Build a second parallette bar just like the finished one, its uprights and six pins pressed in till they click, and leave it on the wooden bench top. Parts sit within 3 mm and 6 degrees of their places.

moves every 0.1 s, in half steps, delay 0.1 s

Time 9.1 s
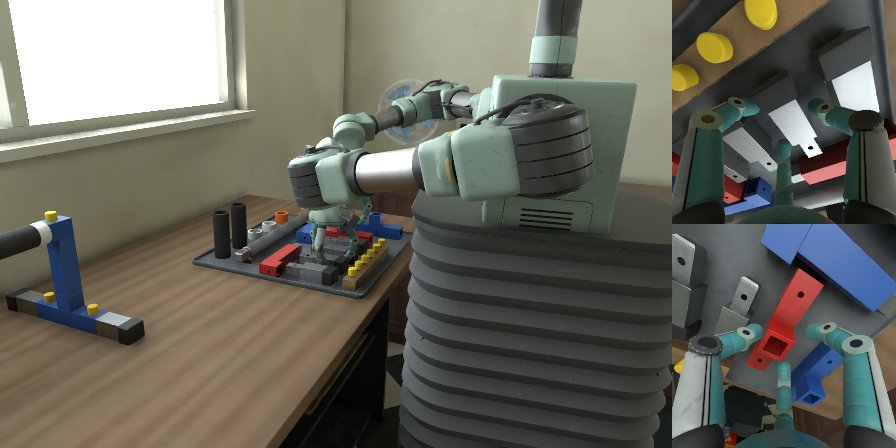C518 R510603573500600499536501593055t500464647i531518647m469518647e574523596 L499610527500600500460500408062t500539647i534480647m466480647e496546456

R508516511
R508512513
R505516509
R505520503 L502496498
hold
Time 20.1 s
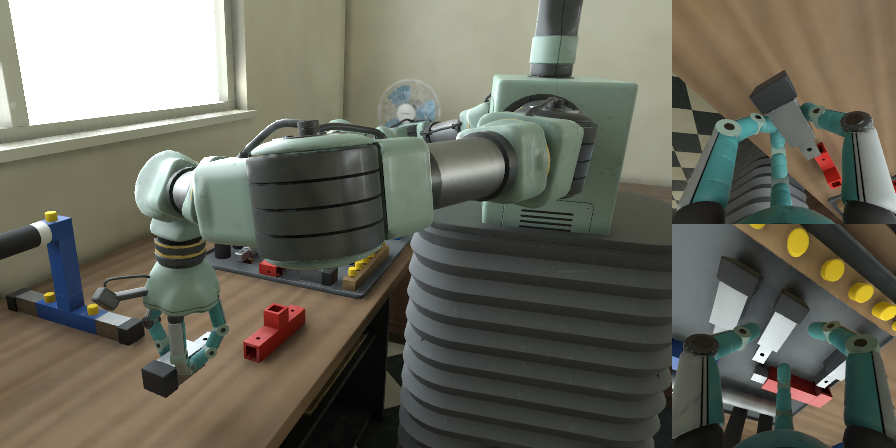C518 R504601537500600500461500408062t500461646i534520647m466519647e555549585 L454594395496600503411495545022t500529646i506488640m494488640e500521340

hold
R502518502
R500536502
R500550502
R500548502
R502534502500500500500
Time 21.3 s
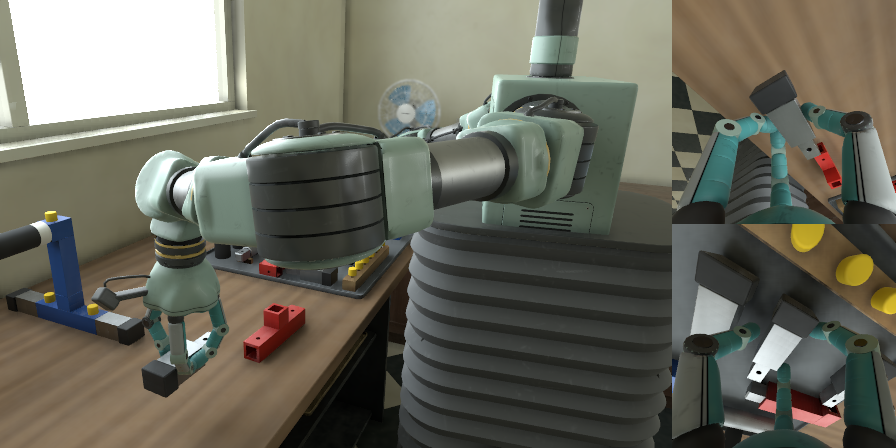C518 R504610538500600500461500408062t500461646i534520647m466519647e557554584 L454594395496600503411495545022t500529646i506488640m494488640e500521340

Rt500512500i489494500m510494500
Rt500512500i490494500m510494500
Rt500511496i486491494m513492494
Rt500523489i473483483m526484484
Rt500531482i468479474m534478473
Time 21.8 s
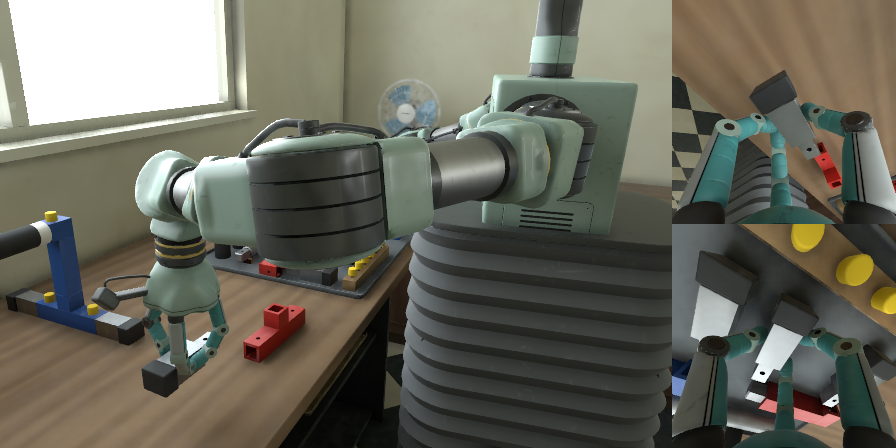C518 R504610538500600500461500408034t500471647i518513645m480515645e557553584 L454594395496600503411495545022t500529646i506488640m494488640e500521340

R502498500t500532482i477480481m524480481
Rt500535481i482480484m519479484
R502496500i482480484m519480484
R502492500m519479483
R502482500
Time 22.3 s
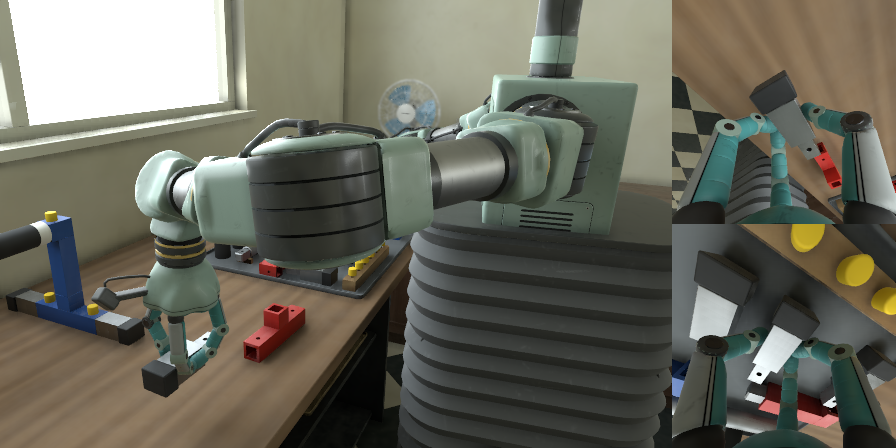C518 R504610538500600500461500408022t500472646i505513640m494513640e557554584 L454594395496600503411495545022t500529646i506488640m494488640e500521340

R502466500
R502430500t500533483i483480484m518480483
R501400496500496500500
R496394472500476502500m517480484
R490412443502454502500t500532484i484481485m516481485
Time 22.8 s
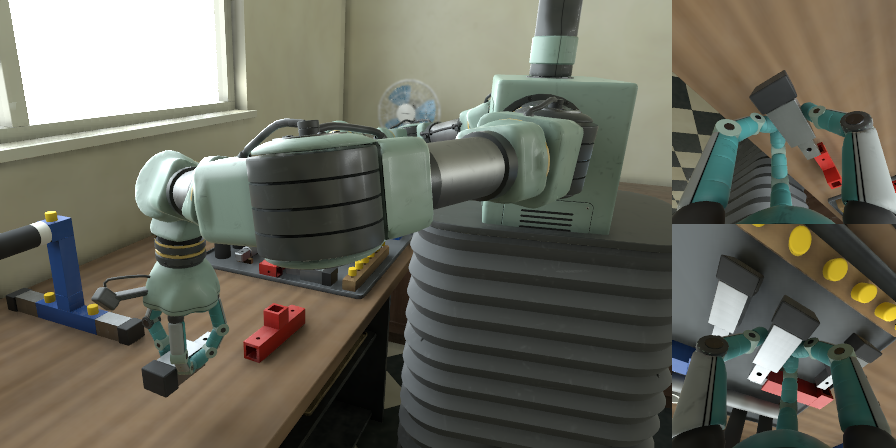C518 R504600537500600500462500407022t500472646i505513640m494513640e555549585 L454594395496600503411495545022t500529646i506488640m494488640e500521340

R483446410502430502500
R478476390502414502500 Lt500466482i487519486m511521487
R478494376502404502500i485481486
R479502370502398502500t500531485
R485504367505398503500
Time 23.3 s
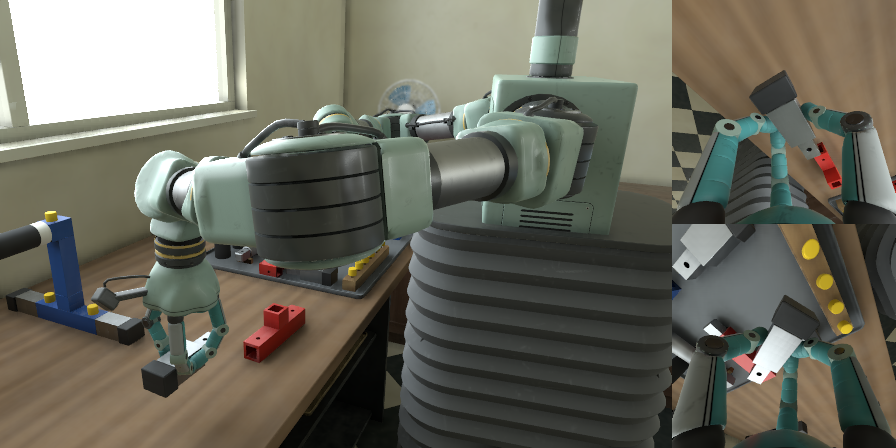C518 R500592519499600501512501401022t500472646i505513640m494513640e541542578 L454594395496600503411495545022t500529646i506488640m494488640e500521340

R491506366504398501500m515481486 L505498505
R494506363505398503500 L510508527
R499508365504400501500 L518524552
R500528377504408501500 L534540580
R501550397502424502500 L548552592
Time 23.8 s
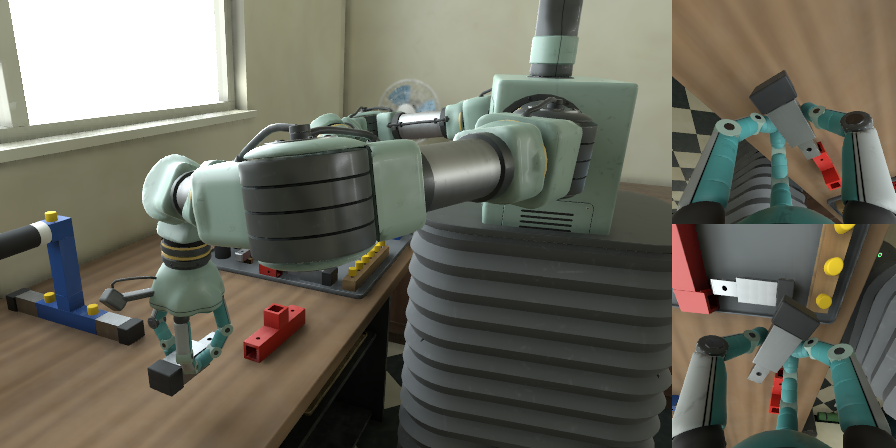C518 R497594492496600502573504431022t500471646i505513640m494513640e522539560 L455597399496600503411495544022t500529646i506488640m494488640e499522341

R502576431502448502500 L548562580
R503590463 L539564557
R504582487 L525558531
R504562497 L514546512
R504536499 L507528505
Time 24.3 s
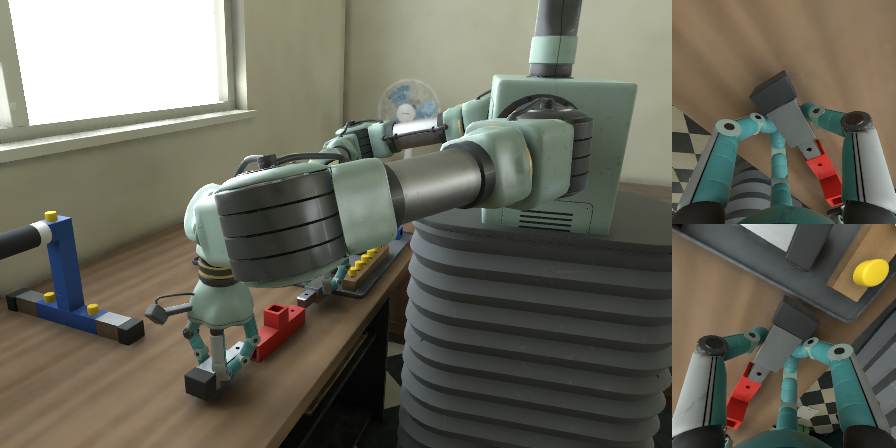C518 R497609481495600503589505455022t500471646i505513640m494513640e516545548 L462609411496600503411495545022t500529646i506488640m494488640e493529348

R502516500498500500500 L504514501
Ri486482487
hold
hold
R499500496 L505500503
R497500492 L509500509500498500500
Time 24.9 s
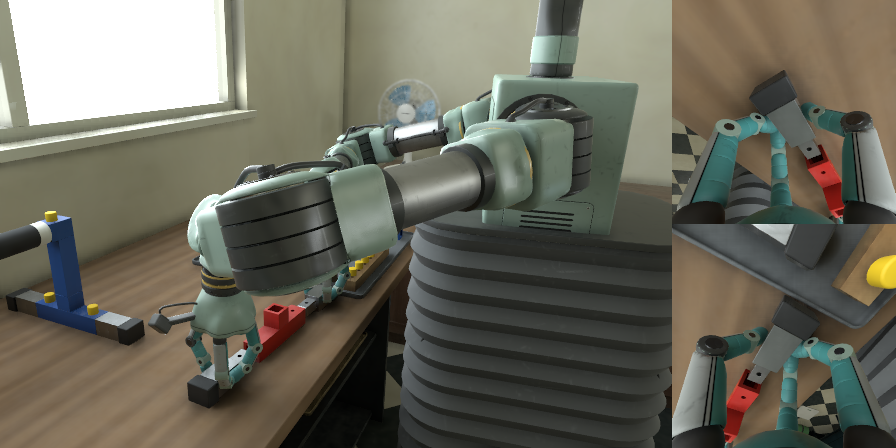C518 R497612481495600502589505455022t500471646i505513640m494513640e517549547 L462612412495600503411495545022t500529646i506488640m494488640e493531349

R496500486 L512500512
R494500485 L512500516i487519487m510522488
R493500481500502500500 L513500520
R491500479 L514500524
R488500473 L516500530
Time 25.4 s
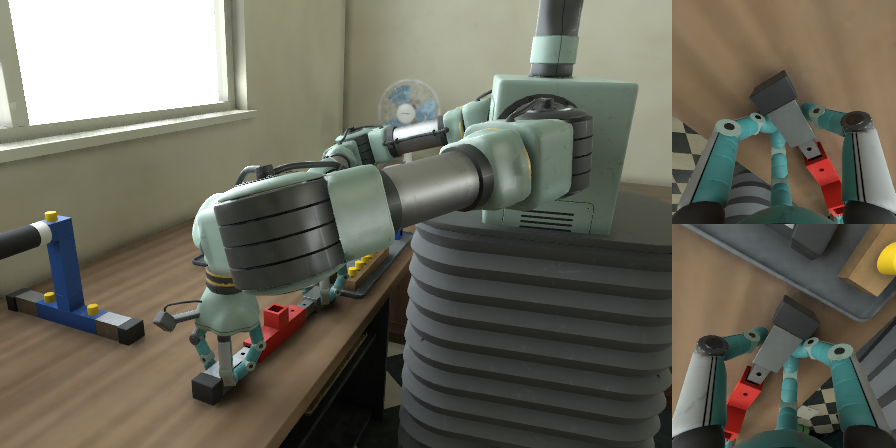C518 R496612478495600502589505455022t500471646i505513640m494513640e516549545 L464612414495600503410495544022t500530646i506488640m494488640e492531350

R486500470500500500500 L519500532e483498525
R485500468 L519500536e483500525
R485500468 L521500535
R486500470 L519500534
R488500475 L516500528
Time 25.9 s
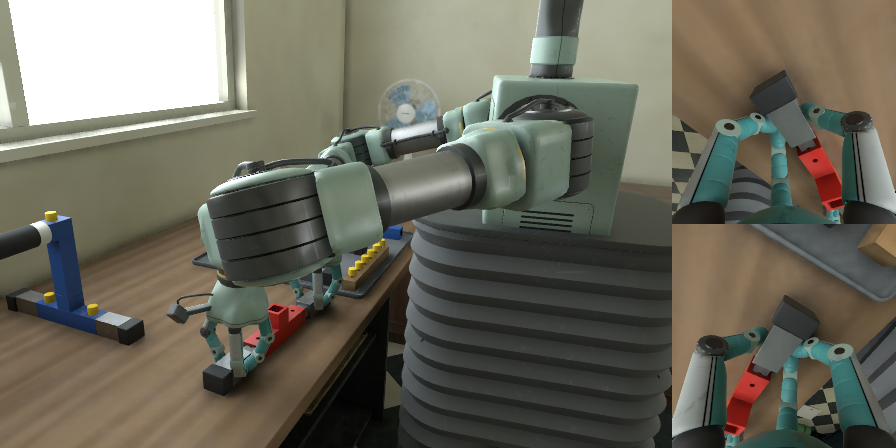C518 R493612473495600502589505455022t500471646i505513640m494513640e513549539 L466612419495600503410495544022t500529646i506488640m494488640e489531354

R493500483
L508500511
R499500496
hold
hold
R502498500t500524490i488486490m512486490 L504498501t500473487i488511491m510515491
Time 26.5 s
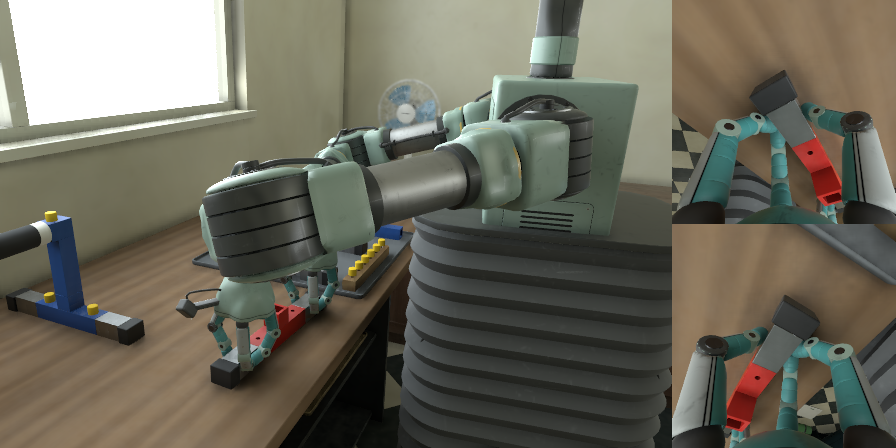C518 R491612470495600503589505455022t500471646i505513640m494513640e512549536 L468612423495600503410495544022t500530646i506488640m494488640e488532356

Rt500508497i496495497m504495497 L502496502t500490497i496505498m503505498
Rt500499500i501500500m499500500 Lt500501500i501500500m499500500
Rt500498500i502501500m498501500 Lt500502500i502499500m498499500
R502498502t500497500i502501500m497501500 Lt500503500i503499500m497499500
R502492502t500497500i503502500m497502500 L502492502t500503500i503499500m497499500
R502470502t500491500i518506504m482506504 L504468501t500509500i518494504m482494504
R504440501t500494500i521504505m480504505 L504436499t500506500i520495505m480495505
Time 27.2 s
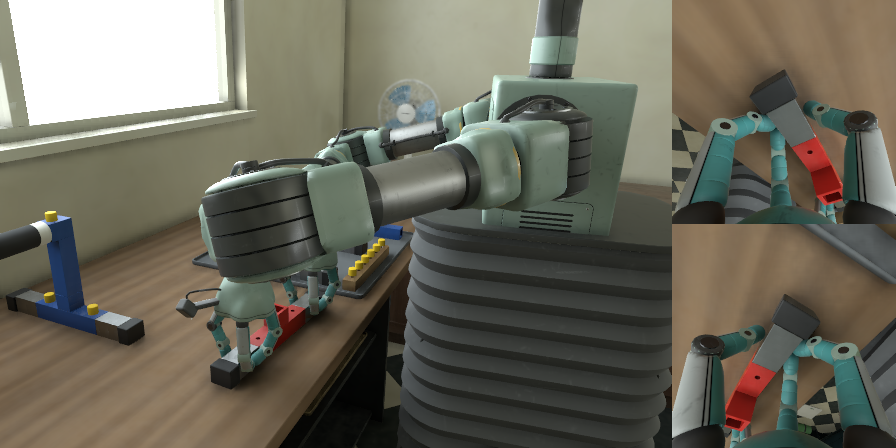C518 R491612469495600502589505455031t500466646i509516640m490516641e512549536 L468611423496600503410495544030t500534646i510486641m490485641e488532356

R509406505t500499500i517502504m483502504 L505398493t500501500i517497504m483497504
R518388516i509500502m491500502 L502372484500500498500t500497500i509499502m491499502
R535404543500498498500i505500501m495500501 L491362463i505500501m495500501
R551432575499496496500i503500501m497500501 L479366440499498496500
R566464606499494496500 L466374422497496496500
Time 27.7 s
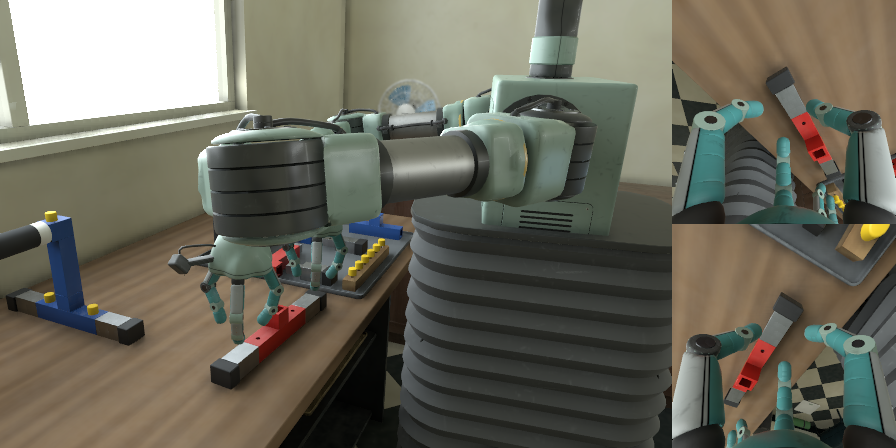C518 R494595473495600502589505455055t500463646i530518646m470518646e510538539 L467591419496600503410495544056t500537646i530482646m470482646e490522352

R574484623497494496500e566498624 L461378413497496496500
R578494632497494494500e581504630 L458382407497496496500
R580500634497494494500e593502628 L458384403497496496500
R577504626499494494500e598502621 L456384403497496496500
R569512613499494496500 L458388407497496496500
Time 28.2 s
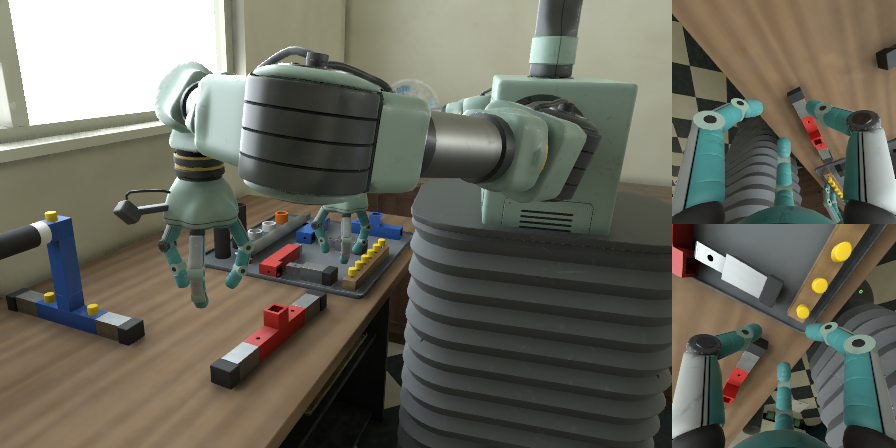C518 R508592497498600500591502459057t500463646i531518646m469518646e523536562 L459568401498600502409498541056t500537646i531482646m469482646e499510343

R552526581 L465406422497496496500
R532536552 L473428441
R518532526 L485456464
R508520511
hold
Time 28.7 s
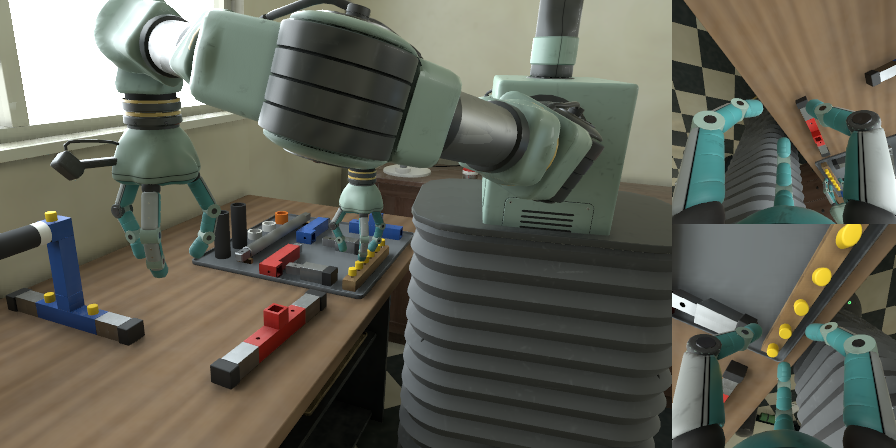C518 R516598510500600500592500461057t500463646i531518646m469518646e537538576 L453553388500600501408500539056t500537646i531482646m469482646e503502340

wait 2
L504496501
Rt500504500i497498500m503498500
Rt500512500i490494500m510494500
Rm510494500
Rt500502500i499499500m501499500
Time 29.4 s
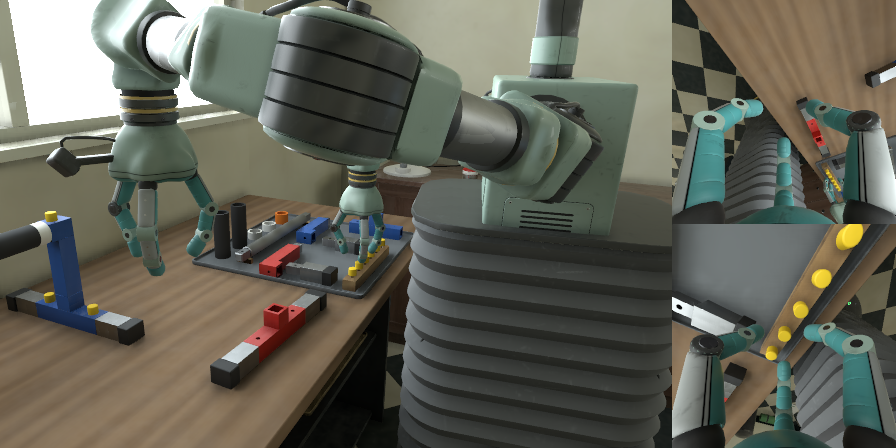C518 R516598510500600500592500461048t500468646i528516646m472516647e538539577 L452552388500600500408500539056t500537646i531482646m469482646e504502340

Rt500509497i489493496m512493496
Rt500503500i498499500m503498500
Rt500507498i491495497m510494497
Rt500518492i478488488m521488487
R502500502t500502500i498499500m503499500
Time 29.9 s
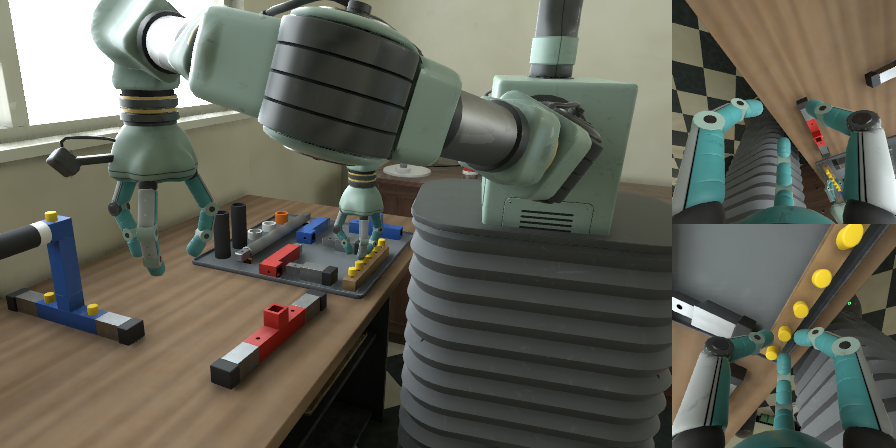C518 R516598510500600500592500461026t500478645i519511645m483510645e538539577 L452552388500600500408500539056t500537646i531482646m469482646e504502340

R502512502t500493504i508505505m491505505
R504526501
R504534501
R504534501
R504524499t500499500
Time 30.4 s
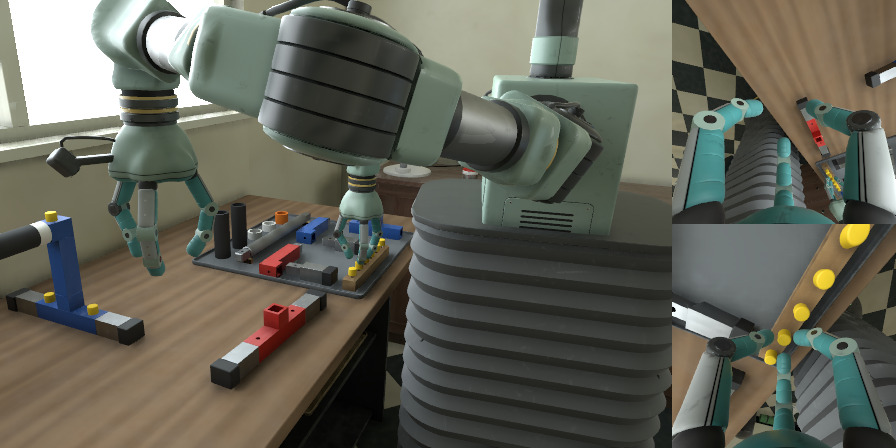C518 R516601510500600500592500461027t500478647i519511646m482511646e538541577 L452552388500600501408500539056t500537646i531482646m469482646e504502340

hold
hold
hold
R502498502
hold
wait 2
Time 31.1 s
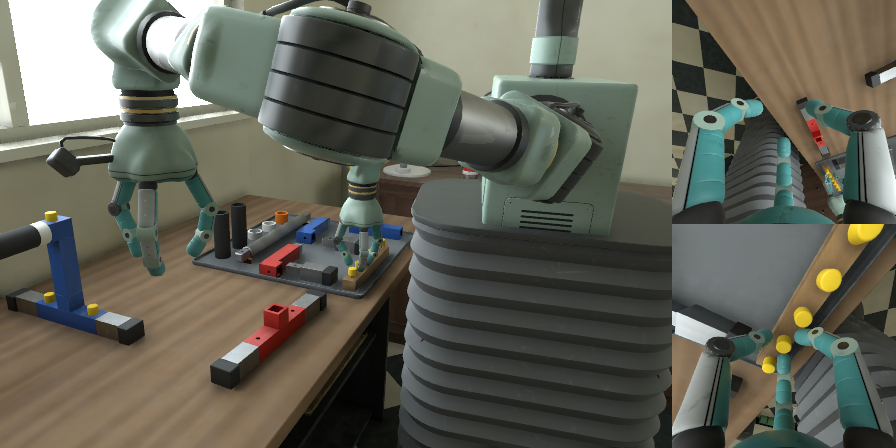C518 R517605510500600500592500461029t500477647i519511647m481511647e539543576 L452552388500600500408500539056t500537646i531482646m469482646e504502340

Rt500509500i493496500m507496500
Rt500504498i496497498m504498498
Rt500514494i482490491m518490491
Rt500504500i496498500m504498500
Rt500499500i500500501m500500501
Rt500511494i484491490m515491490
